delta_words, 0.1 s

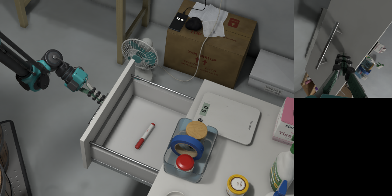R -106 1526 1107, 79 50 -36, 56 -83 6, 0. Camera 1659, 4 80 59, 100 -4 0

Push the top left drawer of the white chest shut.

R right 40 near 18 tipaway 0
